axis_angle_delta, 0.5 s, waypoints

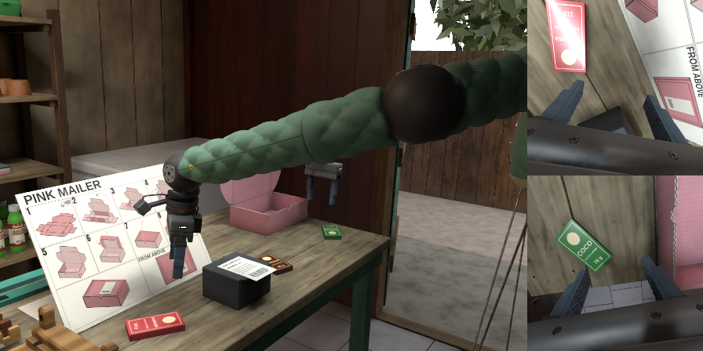R 694 124 103, 2 7 -100, 100 0 2, 70. L 717 769 103, 11 4 -99, 74 -67 5, 81. Base. Camera 24 1490 538, 53 -81 -23, -83 -55 2

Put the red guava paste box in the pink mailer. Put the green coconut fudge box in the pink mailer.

right position: -3.4 1.5 -0.1; rotation: -0.14 0.02 0.99 21.4; gripper: 7.5
left position: -2.9 9.4 -0.1; rotation: -0.26 0.51 0.82 11.3; gripper: 8.4
base: 0.0 0.0 0.0
